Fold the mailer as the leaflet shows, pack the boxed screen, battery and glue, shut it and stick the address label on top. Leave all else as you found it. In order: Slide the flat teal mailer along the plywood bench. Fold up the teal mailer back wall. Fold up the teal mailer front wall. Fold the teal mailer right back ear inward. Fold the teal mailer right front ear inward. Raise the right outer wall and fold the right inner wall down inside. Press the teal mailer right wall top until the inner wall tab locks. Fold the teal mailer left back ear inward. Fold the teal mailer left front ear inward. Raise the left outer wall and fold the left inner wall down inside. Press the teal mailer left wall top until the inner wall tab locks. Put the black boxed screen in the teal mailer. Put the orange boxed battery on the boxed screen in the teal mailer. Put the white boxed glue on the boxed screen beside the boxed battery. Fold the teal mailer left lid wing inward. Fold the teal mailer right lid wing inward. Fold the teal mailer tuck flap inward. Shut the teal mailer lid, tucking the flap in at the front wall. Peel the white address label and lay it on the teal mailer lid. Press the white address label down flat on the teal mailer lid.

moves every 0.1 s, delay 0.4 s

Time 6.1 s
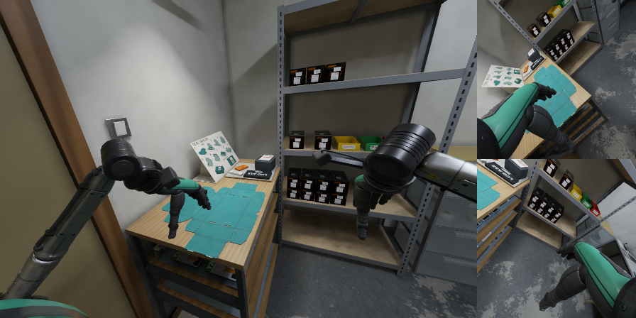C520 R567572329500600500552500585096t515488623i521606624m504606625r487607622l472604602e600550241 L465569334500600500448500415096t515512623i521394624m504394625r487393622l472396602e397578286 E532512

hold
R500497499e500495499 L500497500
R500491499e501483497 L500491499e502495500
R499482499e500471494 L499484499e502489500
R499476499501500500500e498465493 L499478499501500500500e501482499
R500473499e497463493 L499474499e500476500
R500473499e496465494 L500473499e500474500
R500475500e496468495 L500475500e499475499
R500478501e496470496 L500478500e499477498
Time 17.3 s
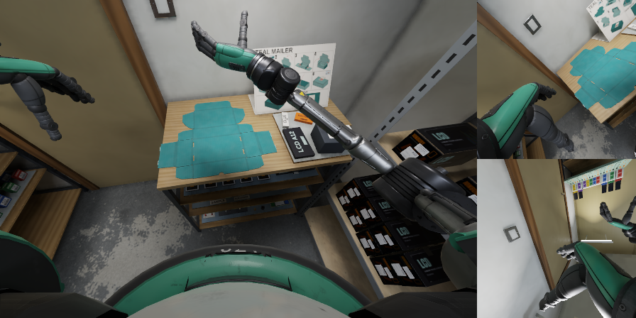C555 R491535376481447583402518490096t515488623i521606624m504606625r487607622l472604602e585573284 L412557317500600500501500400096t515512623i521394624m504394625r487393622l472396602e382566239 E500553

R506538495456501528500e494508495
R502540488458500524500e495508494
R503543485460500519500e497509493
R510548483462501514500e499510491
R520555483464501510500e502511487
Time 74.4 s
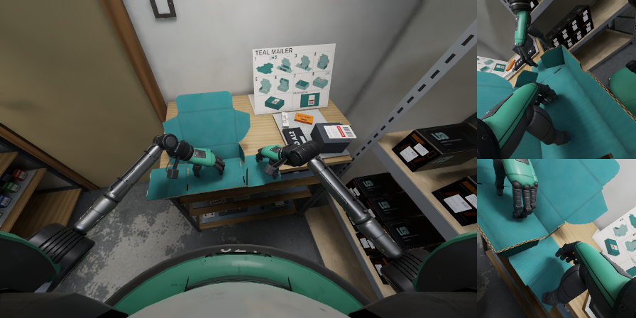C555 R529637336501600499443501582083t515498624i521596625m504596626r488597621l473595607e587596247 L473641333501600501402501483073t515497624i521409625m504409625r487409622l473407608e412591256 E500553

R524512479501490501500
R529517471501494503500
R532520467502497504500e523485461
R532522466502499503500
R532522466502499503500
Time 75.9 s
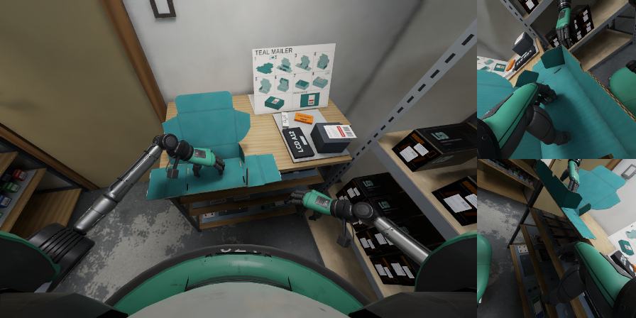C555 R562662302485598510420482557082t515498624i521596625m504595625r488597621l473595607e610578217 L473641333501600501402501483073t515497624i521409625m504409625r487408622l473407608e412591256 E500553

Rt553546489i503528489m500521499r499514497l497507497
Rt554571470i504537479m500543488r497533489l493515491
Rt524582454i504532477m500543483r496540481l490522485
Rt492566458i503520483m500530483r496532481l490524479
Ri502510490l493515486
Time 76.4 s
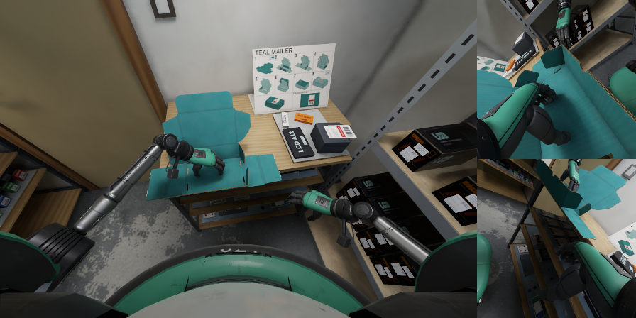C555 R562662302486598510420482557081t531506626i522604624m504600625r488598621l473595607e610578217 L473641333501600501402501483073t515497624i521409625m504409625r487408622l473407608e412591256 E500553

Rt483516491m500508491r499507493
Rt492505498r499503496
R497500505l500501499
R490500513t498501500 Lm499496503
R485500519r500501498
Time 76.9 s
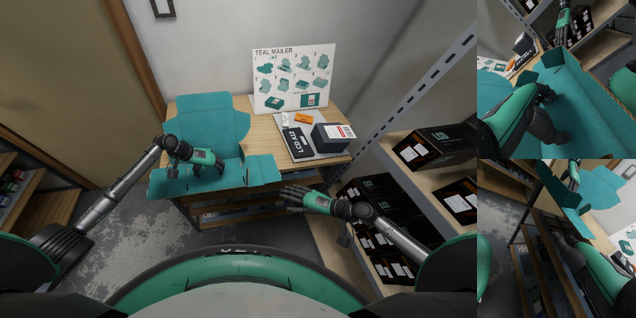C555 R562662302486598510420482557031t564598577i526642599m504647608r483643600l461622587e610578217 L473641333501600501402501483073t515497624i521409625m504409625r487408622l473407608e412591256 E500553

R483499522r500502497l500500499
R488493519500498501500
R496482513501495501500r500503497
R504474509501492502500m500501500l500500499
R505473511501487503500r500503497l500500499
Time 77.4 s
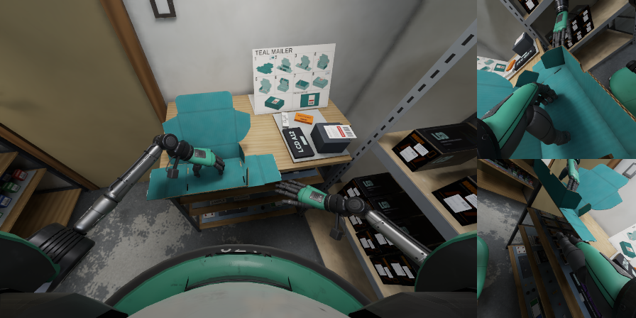C555 R557662308486598510420483557029t556604574i527643597m504653602r482643600l460623585e609581220 L473640333501600502402501483073t515497624i521409625m504409626r487408622l473407608e412591256 E500553

R504474514501483503500r500502497 Lm499495501
R502475515501482503500l500500499
R499476516501482503500l499503496
R495478516501482503500r500501498l499504495
R490479519501483503500r500501498
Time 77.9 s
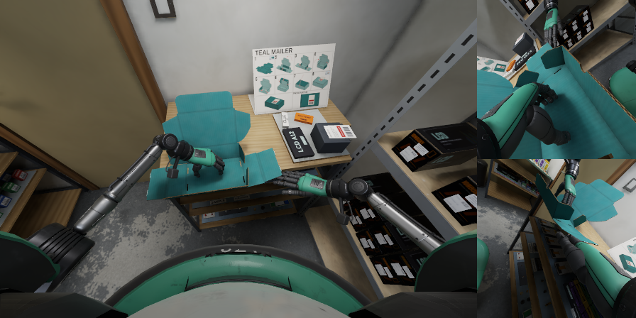C555 R556651314481598509412479544029t556604574i527643597m504653603r482645597l461620589e610580227 L473640333501600502402501483073t515497624i521409625m504409626r487408622l473407608e412591256 E500553

R486481525500485503500
R482482530500487502500m500502497
R479483532500488502500
R477485532500489502500
R475487531500490502500m500503497
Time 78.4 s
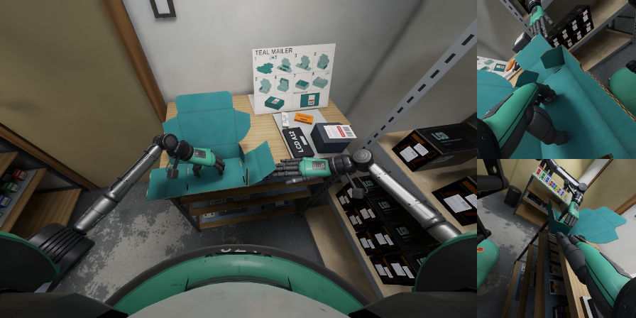C555 R554639323474597504404474513029t556604574i527643597m504652604r483643601l461620589e609581241 L473641333501600501402501483073t515497624i521409625m504409625r487408622l473407608e412591256 E500553

R472489526500491501500
R469492518500493502500m500502498
R473495510500496502500
R485498505
R496499502500500500500m499500499
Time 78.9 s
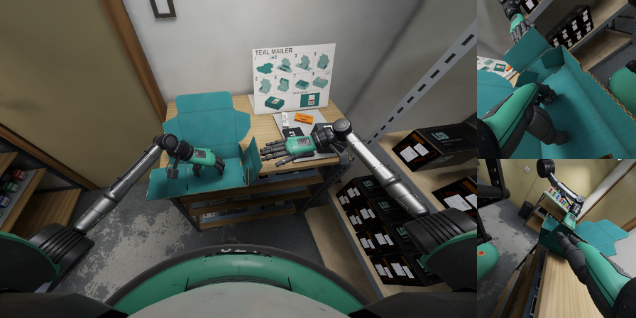C555 R542631338470595498405470492029t556604574i527643597m505654601r483642601l461620588e597583263 L473641333501600501401501483073t515497624i521409625m504409625r487408622l473407608e412591256 E500553

hold
hold
hold
Rm500499502l500500499
Rt509494503i499496504m500497503r499503497
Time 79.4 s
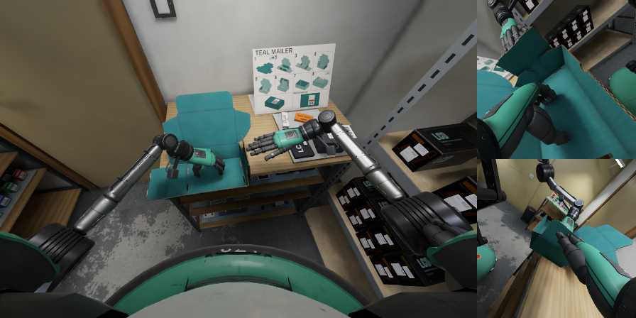C555 R533629342469595496406469487030t556604574i527643597m505655601r483642601l461620588e590583271 L473641333501600501401501483073t515497624i521409625m504409625r487408622l473407608e412591256 E500553

Rt522470518i497489511m500488511r500501499
Rt516440537i495474522m500478517r502488510l502499501
Rt485415545i496472520m499467519r504475518l506493507
Rt446412533i497474516m500465514r504474517l509489509
Rt444439516i499485508m500478507r503481510l507492506 Lm500496502
Rt465469502m500486503r502485506l505494505
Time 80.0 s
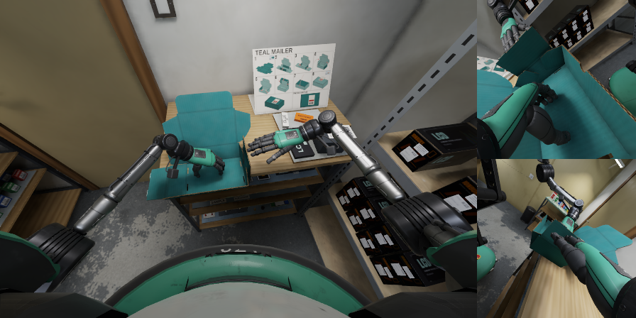C555 R533629342469595496406468487037t570589584i525637604m504647607r483644600l461618591e590583271 L473641333501600501402501483073t515497624i521409625m504409625r487408622l473407608e412591256 E500553

Rt488486497m500492501r501490503
Rt493494498m500493501
Rl501500500
Rm500499500 Lm499496502
Rt499502501i499493502m500497500r500497500l500498501
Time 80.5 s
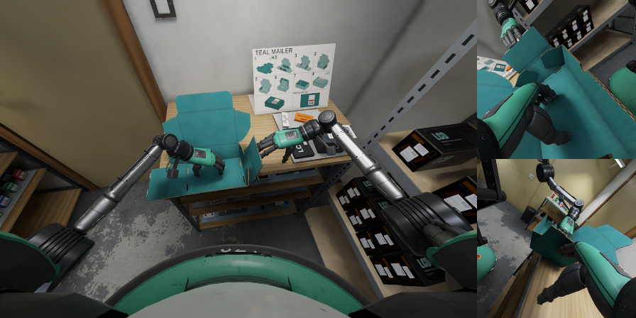C555 R533629342469595496406469487096t521492625i521606624m504608625r488610621l471605602e590583271 L473641333501600501402501483073t515497624i521409625m504409625r487408622l473407608e412591256 E500553

R496499503499499501500t500507501i499490501m500496499r500495500l500494503
R492497505499499503500t500505501r500495500l500493504
R490495506499498504500t500506501i500496500m500496500r500495500
R491494507499498505500r500495500
R491494507500499505500t500503500
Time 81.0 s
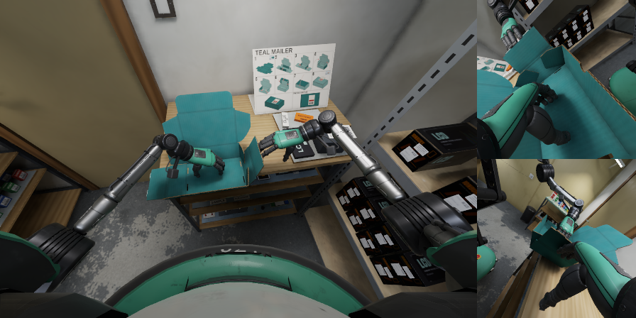C555 R533629342469595496406468487096t515489623i521603625m504601626r488605621l472604602e590583271 L473641333501600501402501483073t515497624i521409625m504409625r487408622l473407608e412591256 E500553

R491495506500499504500t500504500i500497500m500498500r500495500l500497501
R489494504499499503500t500507499i500495500m500496500r500495500l500496502
R486494502499499503500t500506499m500496500r500495500
R485494500499500503500t500503500i500496500m500497500r499495500l501497501
R484493499499500503500t500503500r499494500l501495502
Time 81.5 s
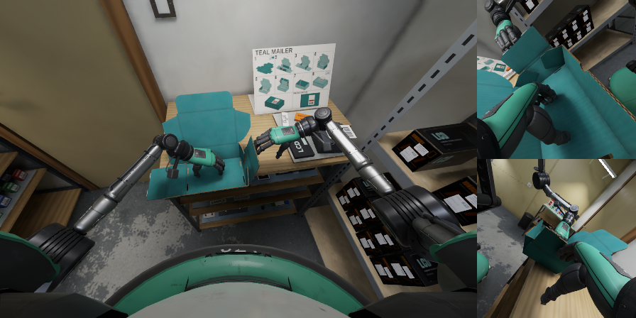C555 R528626344462592494409461485084t515496625i521596625m504595626r488598621l472597606e586583274 L473641333501600501402501483073t515497624i521409625m504409625r487408622l473407608e412591256 E500553

R484494498500500502500t500514500i500492500m500496499r500493500l501493501
R484495498t501527498i500486500m500493499
R484498498500500498500t502537494i500480499m500489499r500496500
R484500499500500496500t502530492i500481497m500487498r500495500l499496500
R484501499501500494500t499486501i500503500m500498501
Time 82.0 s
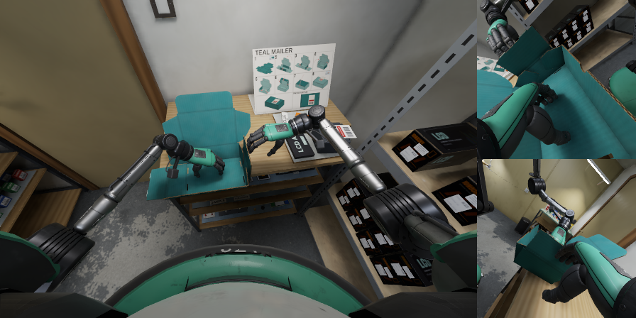C555 R520622344457590492412456485070t515504625i521590625m504589626r487589621l473591609e583584276 L473641333501600501402501483073t515497624i521409625m504409625r487408622l473407608e412591256 E500553

R484501498501500494500
R485503498501500493500m499507502
R486503499501500492500t499494501i500501500m499502501r500496500l500497500
R486503499501500491500t500499500i500499500m500502501r500498500l500498500
R487503499502500491500e499496505
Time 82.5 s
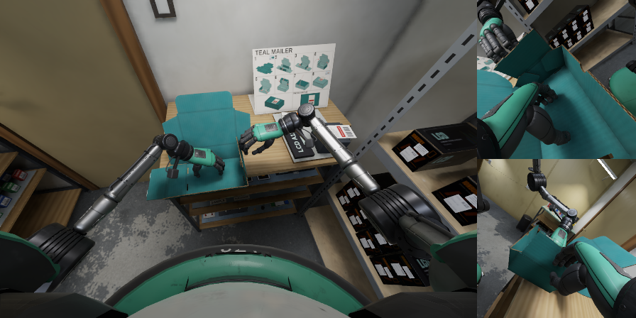C555 R512621342462592494409462484028t516531622i521573625m504575624r488581621l472583609e581584276 L473641333501600501402501483073t515497624i521409625m504409625r487408622l473407608e412591256 E500553

R489505500502500492500
R492507500501500493500m500502500 L499508499t500501500i500499501m499494502r500499500l500499499
R493508500500500493500 L499500499t500505500i500495500m499490501r500495500l500496498
R493509500500500494500i501501500 L499490500m499489501
R495507500501500496500 L497481500497497501500i500497500m500490500l499495498
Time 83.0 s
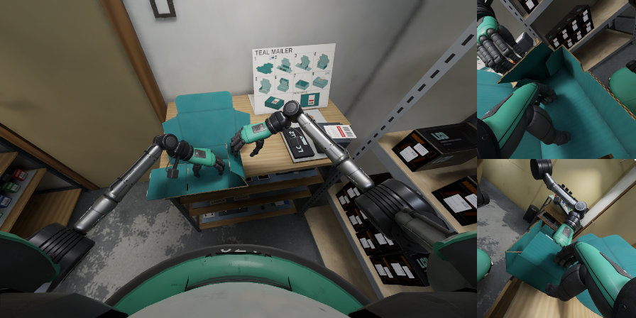C555 R506622341475597496405475483047t515516624i521577625m504578626r488579621l472581609e579583278 L473641333501600501402501483073t515497624i521409625m504409625r487408622l473407608e412591256 E500553

L493476500497494500500m501500499
L487478499496489498500m501505499
Ri499501501 L481481499494485497500
Ri499501501 L478482498493483496500
L478482498493483496500
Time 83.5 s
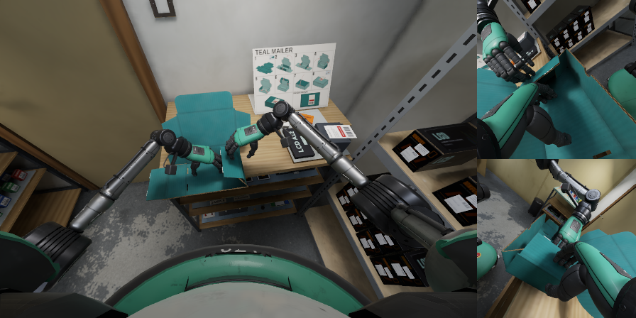C555 R502625341485599498403485483048t515515624i522578625m504579625r488579621l472581609e577583279 L471635332499600498402499480086t515502624i521404625m503398626r487404622l473406607e411590256 E500553

Rm500499500 L479482499494483496500e491498487
Ri499502500 L480481499494483497500
L480481499493483497500
L480482499493483496500
Ri500502500 L480485500494483495500
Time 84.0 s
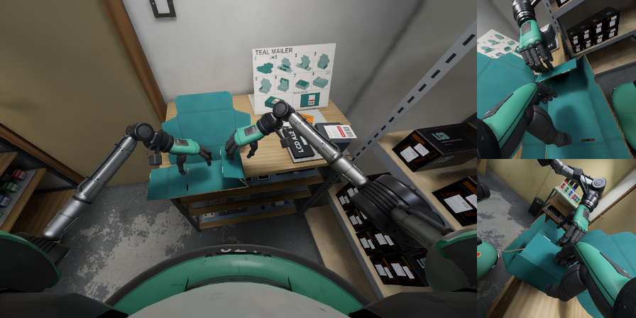C555 R502625341485599498403485483048t515515624i521577626m504579626r488579621l472581609e577583280 L461625331507599489411501453084t515503624i521404625m504404625r487404622l473405607e404588251 E500553

Ri500502500 L480490499495484494500
L480493499495484492500
L480496499496484492500
L481496499496484492500
L481496499496484492500
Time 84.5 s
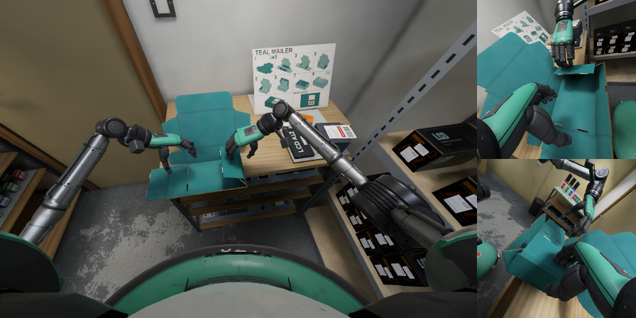C555 R502625341485599498403485483048t515515624i521578625m504578626r488579621l472581609e577583280 L451616330520596482431501428084t515503624i521404625m504404625r487404622l473405607e399586245 E500553

L481496499496484492500
L482496499496484492500
L482496500496484492500
L482495501496484492500
Ri499502500 L482495500496484491500
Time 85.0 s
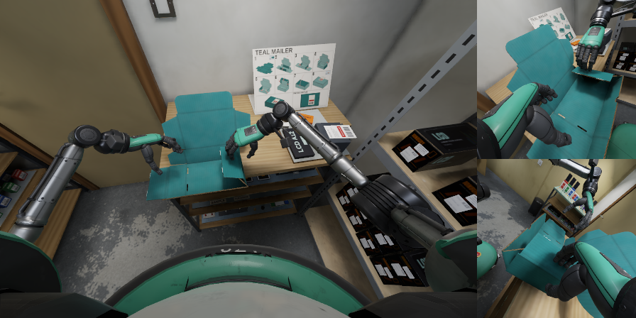C555 R502625341485599498403485483048t515515624i521578625m504578626r488579621l472581609e577583280 L441613329540590484455504411084t515503624i521404625m504404625r487404622l473405607e398586236 E500553

L482495502496484491500
L484498516497485493500
L486501532499485494500
Ri500502501 L487502544500485495500
L489503548500486496500
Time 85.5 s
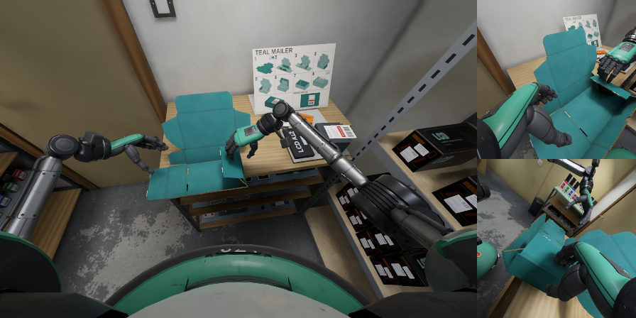C555 R502625341485599498403485483048t515515624i521578625m504578626r488579621l472581609e577583280 L433610329556582491481502402084t515503624i521404625m504404625r487404622l473405607e399587227 E500553

L503504544500491498500
Ri500502500 L519504535
L527503515
L527502495
Ri500501500 L520501479e506508479
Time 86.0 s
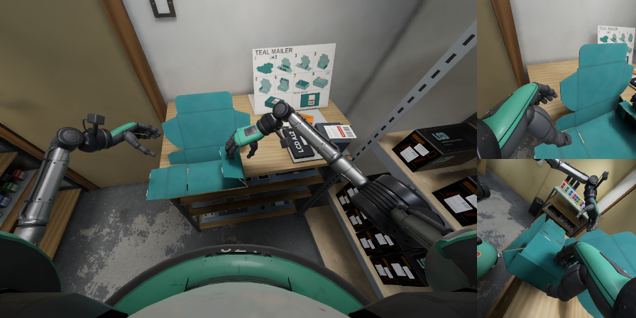C555 R502625341485599498403485483048t515515624i521579626m504578626r488579621l472581609e577583279 L426610346566575505508500400084t515503624i521404625m504404625r487404622l473405607e402590236 E500553

L512500472
L509500469
L508500469
Ri500501500 L509500469
Ri500501500 L509501470i501501500
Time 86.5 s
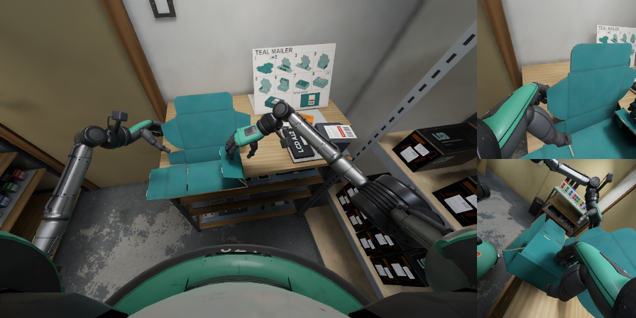C555 R502625341485599498403485483048t515515624i521579626m504578626r488579621l472581609e577583279 L438611350566575508512500401084t515503624i521404625m504404625r487404622l473405607e406592240 E500553

L506501480
L502500493
L500500500500501499500
Ri499500500
L500500501
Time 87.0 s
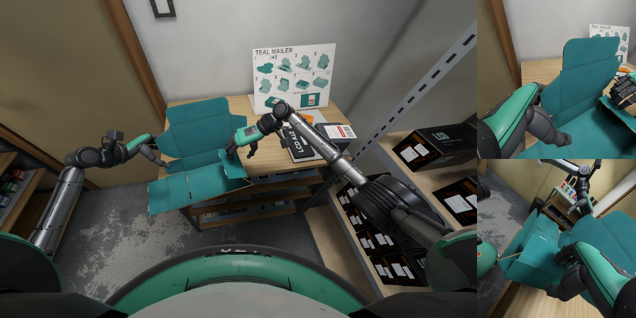C555 R502625341485599498403485483048t515515624i521579625m504578626r488579621l472581609e577583280 L442611334566575508512500401083t515503624i521404625m504404625r487404622l473405607e407593224 E500553

Ri499500500
hold
Ri500499500 L498500500i499499500
L489499496500495501500
L477499491500489501500
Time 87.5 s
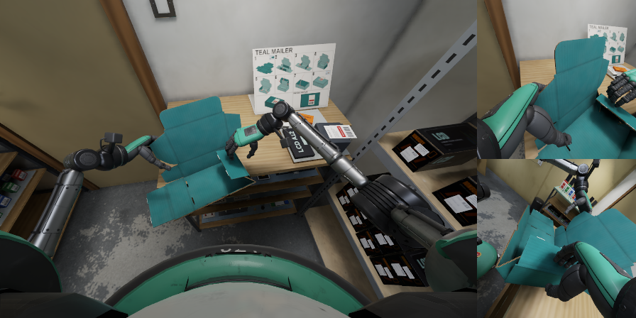C555 R502625341485599498403485483048t515515624i521579625m504578626r488579621l472581609e577583279 L442611333567574508511500401083t515503624i522405625m504404625r487404622l473405607e407593222 E500553

L469498485500487502500
L467498481499488504500
Ri500500501 L477500474497492508500
L491502467496497512500
L509505467495501515500
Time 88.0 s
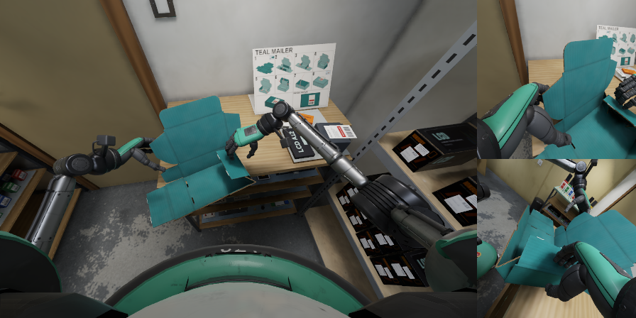C555 R502625341485599498403485483048t515515624i521578625m504578626r488579621l472581609e577583279 L435611331565575514522500402084t515503624i521404625m504404625r487404622l473405607e407592218 E500553

L523508472495504516500
L531512482495505517500
L534515492495505518500
L534516497495505518500
Ri500500499 L534516498495504518500
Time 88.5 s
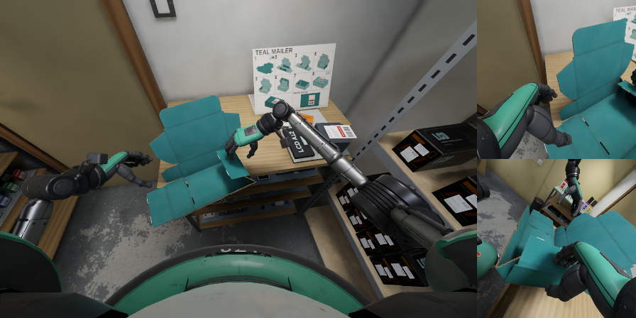C555 R502625341485599498403485483048t515515624i521578626m504578626r488579621l472581609e577583280 L429613316547587515530500405084t515503624i521404625m504404625r487404622l473405607e409588203 E500553

L537521503495503516500
L542525510496502514500
L546528514497501513500
L545528514498500511500
L531527513499500507500
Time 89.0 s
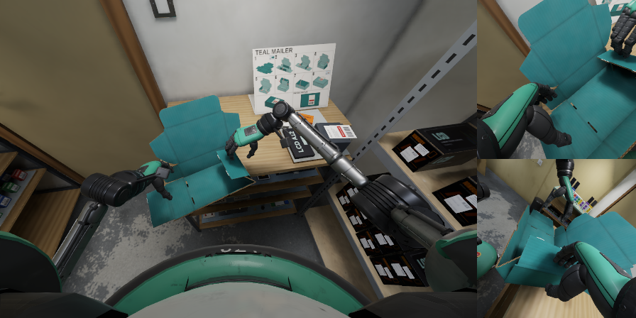C555 R502625341485599498403485483048t515515624i521578625m504578626r488579621l472581609e577583279 L446621312518598504524500403084t515503624i521404625m504404625r487404622l473405607e412591206 E500553

L514526512500501503500
L500518513
Ri500499501 L494508514500502499500
L494501515500505499500
Ri500500501 L495499515500507500500
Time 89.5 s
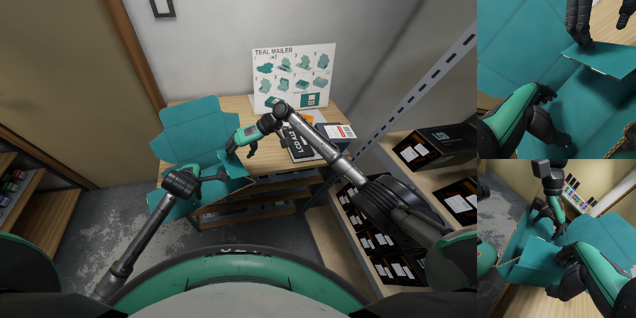C555 R502625341485599498403485483048t515515624i521579625m504578626r488579621l472581609e577583279 L464636319500600500523500403084t515503624i521404625m504404625r487404622l473405607e426601221 E500553

L496499515500507500500
L497500515500507500500
L498500515500507500500
L499500514501507499500
L499500510
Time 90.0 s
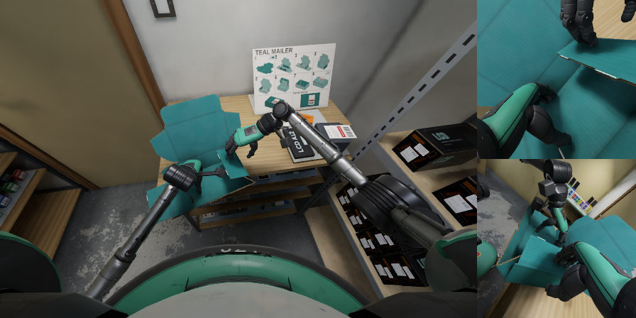C555 R502625341485599498403485483048t515515624i521578626m504578626r488579621l472581609e577583279 L463639326500600500515500401083t515503624i521404625m504404625r487404622l473405607e425601227 E500553

L499500504500502500500
Ri501499499
hold
L500500500m500498500
L501500504
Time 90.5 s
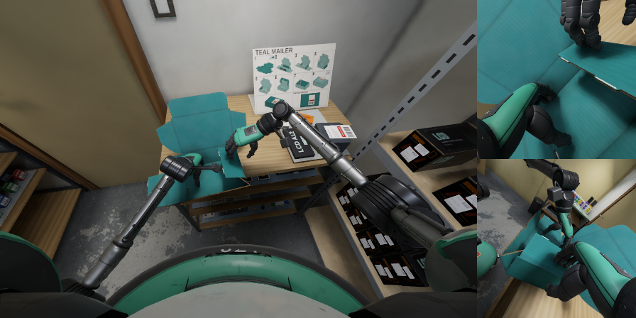C555 R502625341485599498403485483048t515515624i520578626m504578626r488579621l472581609e577583279 L462639333500600500505500400083t515503624i521404625m504405625r487404622l473405607e422601233 E500553

L502499508t500502500i500499500m500497499r500498500l500497499
L501491506496502500500t500507499i500495500m500490499r500493500l499493497
Ri501500501 L499482501491506500500t500509499i500494500m500486499r500490500l500493496
L497475496487508500500m500486499l499494497
L498471491485509500500i500495499m500493500
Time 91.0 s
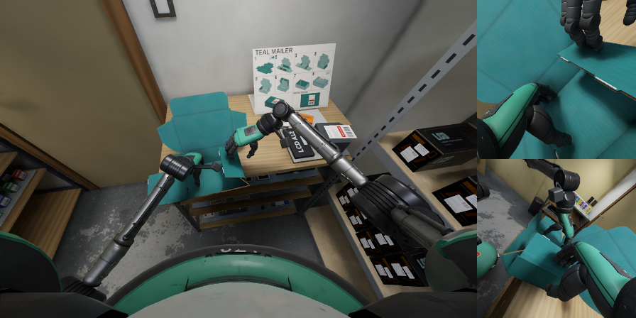C555 R502625341485599498403485483047t515515624i521578625m504578626r488579621l472581609e577583280 L463639334500600500504500400084t515503624i521404625m504404625r487404622l473405607e423601234 E500553

L505473479486507500500m500501501l499496498
Ri500501500 L513477466489503501500m500504501
L516488464497498501500
L514500470504495500500m500502500
L510513478508495499500
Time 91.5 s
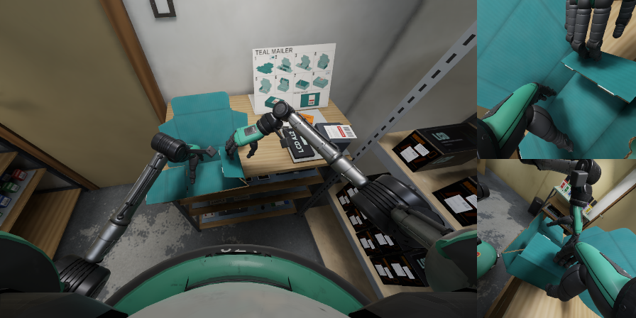C555 R502625341485599498403485483047t515515624i522578626m504578626r488579621l472581609e577583279 L462628331499598481492481402096t515512623i521395625m504389624r487393622l472397603e421599243 E500553

L507522485510497499500
Ri500501500 L504529491511499499500
L502532496510500500500
L501529499508500500500
L500522501505500500500
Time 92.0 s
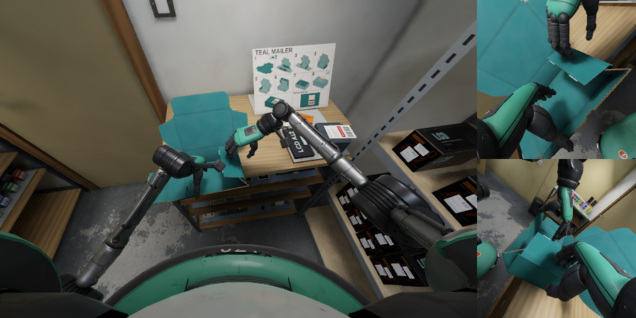C555 R502625341485599498403485483048t515515624i521578625m504578626r488579621l472581609e577583280 L469627316499599484497484401096t515512623i521395624m504393625r487393622l472396602e421600234 E500553

R501502500 L499513501503500500500
hold
hold
Lt501498501
R501502501t500498501i500503501m500503500r500502500l501502500
